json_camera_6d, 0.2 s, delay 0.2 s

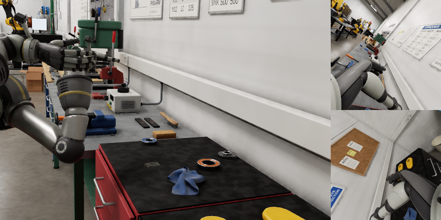R -217 -164 954, 83 -22 52, 55 50 -67, 81, tips 13 -10 103, 18 89 104, 3 90 105, -11 90 102, -24 88 86. L -205 -199 1409, 87 4 49, 47 22 -86, 81, tips 13 10 103, 18 -89 104, 3 -89 105, -11 -90 102, -24 -88 86. Camera 525, 4 -97 -22
{"right": {"position": [-0.217, -0.164, 0.954], "rotation": [0.109, -0.838, -0.535, 0.554, 0.498, -0.667], "gripper": 0.081, "thumb": [0.013, -0.010, 0.103], "index": [0.018, 0.089, 0.104], "middle": [0.003, 0.090, 0.105], "ring": [-0.011, 0.090, 0.102], "little": [-0.024, 0.088, 0.086]}, "left": {"position": [-0.205, -0.199, 1.409], "rotation": [0.146, -0.974, -0.172, 0.466, 0.221, -0.857], "gripper": 0.081, "thumb": [0.013, 0.010, 0.103], "index": [0.018, -0.089, 0.104], "middle": [0.003, -0.089, 0.105], "ring": [-0.011, -0.090, 0.102], "little": [-0.024, -0.088, 0.086]}}

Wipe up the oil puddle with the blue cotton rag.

{"right": {"position": [-0.216, -0.166, 0.954], "rotation": [0.111, -0.838, -0.534, 0.554, 0.499, -0.667], "gripper": 0.081, "thumb": [0.013, -0.010, 0.103], "index": [0.018, 0.089, 0.104], "middle": [0.003, 0.090, 0.105], "ring": [-0.011, 0.090, 0.102], "little": [-0.024, 0.088, 0.086]}, "left": {"position": [-0.196, -0.189, 1.404], "rotation": [0.181, -0.965, -0.190, 0.425, 0.251, -0.869], "gripper": 0.081, "thumb": [0.013, 0.010, 0.103], "index": [0.018, -0.089, 0.104], "middle": [0.003, -0.089, 0.105], "ring": [-0.011, -0.088, 0.102], "little": [-0.024, -0.087, 0.087]}}
